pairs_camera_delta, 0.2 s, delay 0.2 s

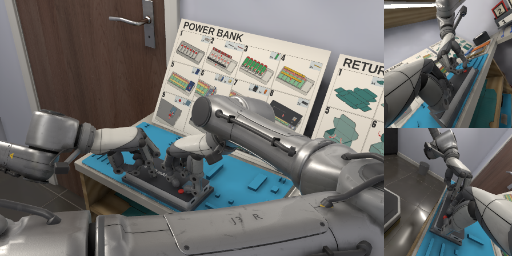R -21 126 849, -11 86 49, -78 -38 49, 4, tips 17 36 122, 19 66 124, 7 47 80, -11 44 71. L -90 98 892, 51 68 53, -85 51 15, 0, tips 23 -48 87, 22 -52 135, 6 -47 80, -11 -44 71. Base. Camera 604, 0 -85 -53

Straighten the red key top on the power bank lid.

R: position x=+0 y=+4 z=+1 grip=+1 thumb thumb_x=+0 thumb_y=+0 thumb_z=+0 index index_x=+0 index_y=-1 index_z=+0 middle middle_x=+0 middle_y=+0 middle_z=+0 ring ring_x=+0 ring_y=+0 ring_z=+0 | L: position x=-1 y=+8 z=+2 rotation rx=-0.3 ry=-0.3 rz=+0.7 thumb thumb_x=+0 thumb_y=+0 thumb_z=+0 index index_x=-1 index_y=+14 index_z=-6 middle middle_x=+0 middle_y=+0 middle_z=+1 ring ring_x=+0 ring_y=+0 ring_z=+0 | base forward=+0 left=+0 turn_left=+0.0
